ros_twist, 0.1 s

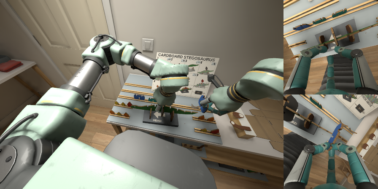R 436 -170 226, 33 7 -94, 23 -97 0, 2, tips 0 -10 146, 6 6 144, -5 6 143. L 407 38 183, 26 9 -96, 36 -93 1, 23, tips 0 20 146, 17 -10 146, -17 -10 146. Base. Camera 99 26 587, 62 23 -75, 35 -94 0

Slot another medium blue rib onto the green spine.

right_twist: {linear: {x: 0.000, y: 0.000, z: 0.000}, angular: {x: 0.00, y: 0.00, z: 0.00}}
right_gripper: {position: 0.015}
right_thumb: {thumb_x: 0.000, thumb_y: 0.000, thumb_z: 0.000}
right_index: {index_x: 0.000, index_y: 0.000, index_z: 0.000}
right_middle: {middle_x: 0.000, middle_y: 0.000, middle_z: 0.000}
left_twist: {linear: {x: 0.063, y: 0.082, z: -0.002}, angular: {x: 0.03, y: -0.05, z: 0.75}}
left_gripper: {position: 0.024}
left_thumb: {thumb_x: 0.000, thumb_y: 0.000, thumb_z: 0.000}
left_index: {index_x: 0.000, index_y: 0.000, index_z: 0.000}
left_middle: {middle_x: 0.000, middle_y: 0.000, middle_z: 0.000}
cmd_vel: {linear: {x: 0.000, y: 0.000}, angular: {z: 0.00}}
